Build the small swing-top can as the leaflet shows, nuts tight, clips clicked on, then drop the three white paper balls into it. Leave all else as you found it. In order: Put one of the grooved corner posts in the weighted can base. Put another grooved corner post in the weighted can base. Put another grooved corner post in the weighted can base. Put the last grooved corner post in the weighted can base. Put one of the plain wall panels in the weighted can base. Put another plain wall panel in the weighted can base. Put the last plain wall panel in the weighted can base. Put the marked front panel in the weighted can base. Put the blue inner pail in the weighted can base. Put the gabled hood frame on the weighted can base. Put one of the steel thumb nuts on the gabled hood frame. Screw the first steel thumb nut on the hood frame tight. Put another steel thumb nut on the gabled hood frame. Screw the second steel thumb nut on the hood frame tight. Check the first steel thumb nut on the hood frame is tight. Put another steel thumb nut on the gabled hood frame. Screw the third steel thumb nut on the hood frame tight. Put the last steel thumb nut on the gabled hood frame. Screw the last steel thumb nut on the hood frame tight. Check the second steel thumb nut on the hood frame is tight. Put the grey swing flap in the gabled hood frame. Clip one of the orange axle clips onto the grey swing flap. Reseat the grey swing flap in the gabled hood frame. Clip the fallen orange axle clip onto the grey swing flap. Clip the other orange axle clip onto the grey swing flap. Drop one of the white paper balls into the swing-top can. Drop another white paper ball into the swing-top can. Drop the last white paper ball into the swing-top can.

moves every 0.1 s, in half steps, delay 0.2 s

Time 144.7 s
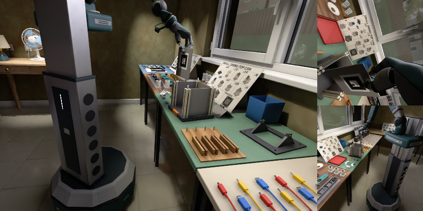C521 R535507471518588457595497532000t515539625i525553626m507554625e463380490

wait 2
R498502499
R495516493502504497500
R493532484503508495500
R494538487504506498500
R498534496
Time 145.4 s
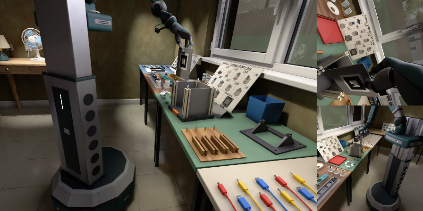C521 R535507471518588457595496532000t515539625i525553626m507554625e464381489

R500520500
Rt502514495
hold
hold
hold
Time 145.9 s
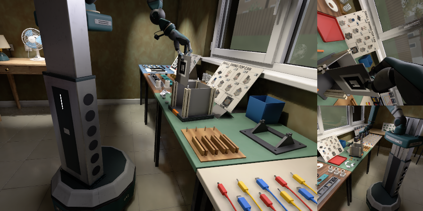C521 R534515469518589457596494528000t515539625i525553626m507554625e469386487

hold
hold
R497500501499500497500
hold
R497508501
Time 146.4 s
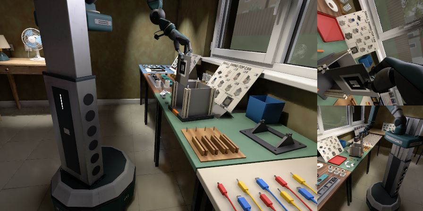C521 R534515469518589457596494528000t515539625i525553626m507554625e469386487

R499514502
R500514500
R500512500
hold
hold
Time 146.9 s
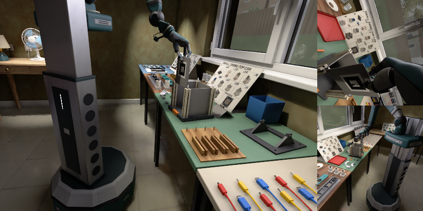C521 R534518469519588457596493528000t515539625i525553626m507554625e471388487

R500500500
hold
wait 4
R500522500
R501546498
R503554499i497491496
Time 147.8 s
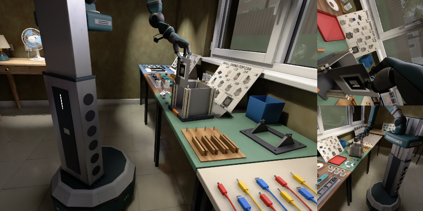C521 R534519469519588457596493528000t515539625i525553626m507554625e471388486

R503556499
R500558500
R497562501
R500566500
R502566501501500498500
